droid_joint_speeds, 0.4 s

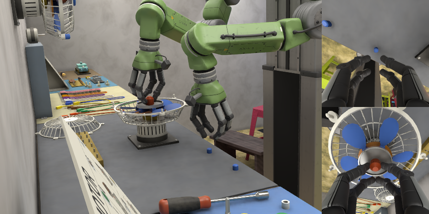R joints -31 -18 40 89 108 146 125, 397 -67 138, 9 -19 -98, 92 39 0, 20, tips 18 -17 147, 18 18 146, -18 7 143, -18 -8 143. L joints -13 -49 55 85 145 121 -88, 267 125 56, -15 -8 -98, 50 -87 0, 21, tips 19 18 147, 18 -19 146, -18 -19 147, -18 19 146. Torso joints 845. Base. Camera 702 1013 355, -30 -93 -22, -94 32 -7

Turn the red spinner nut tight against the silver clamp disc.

[0.08, 0.12, 0.08, -0.25, -0.49, 0.73, 0.94, 0.96, 0.000, 0.004, -0.002, 0.000, -0.005, -0.003, 0.000, -0.007, -0.002, 0.000, 0.007, -0.002, 0.00, 0.00, 0.00, 0.00, 0.00, 0.00, 0.00, 0.83, 0.000, 0.000, 0.000, 0.000, 0.000, 0.000, 0.000, 0.000, 0.000, 0.000, 0.000, 0.000, 0.000, 0.000, 0.000, 0.000]
